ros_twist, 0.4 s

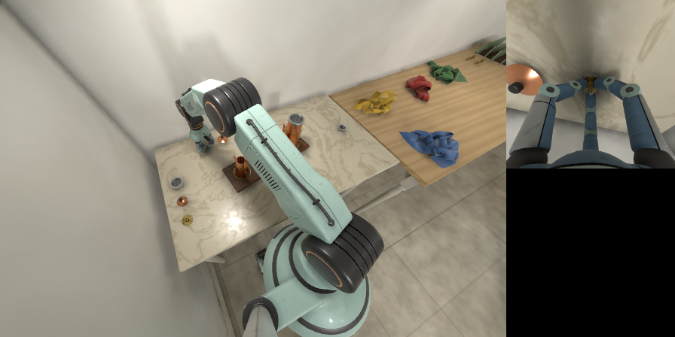R 615 178 21, -1 0 -100, 16 99 0, 15, tips 0 -15 146, 14 7 146, -14 8 146. Base. Camera 30 181 701, 47 -22 -86, -42 -91 0

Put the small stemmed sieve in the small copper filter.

twist: {linear: {x: 0.000, y: 0.000, z: 0.026}, angular: {x: 0.00, y: 0.00, z: 0.00}}
gripper: {position: 0.019}
thumb: {thumb_x: 0.000, thumb_y: -0.004, thumb_z: 0.000}
index: {index_x: 0.002, index_y: 0.003, index_z: 0.000}
middle: {middle_x: 0.000, middle_y: 0.000, middle_z: 0.000}
cmd_vel: {linear: {x: 0.000, y: 0.000}, angular: {z: 0.000}}
